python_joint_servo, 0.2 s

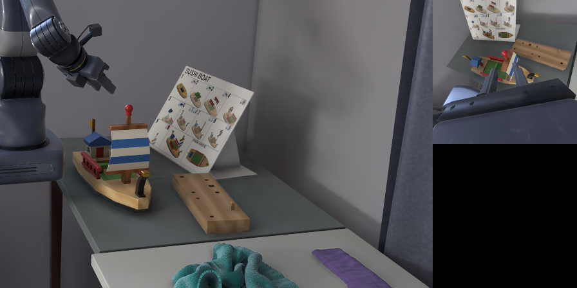R joints 81 1 129 -132 -82 -135, 247 -117 325, 68 43 -60, 53 -84 1, 35. Torso joints 577. Base. Camera -253 -1737 689, 43 86 -28, 90 -43 8
arm.servo_j([1.405, 0.018, 2.249, -2.296, -1.423, -2.351])
arm.gripper.move(0.035)
torso.move(0.577)
base.move(0.000, 0.000, 0.000)

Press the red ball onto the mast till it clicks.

finish()
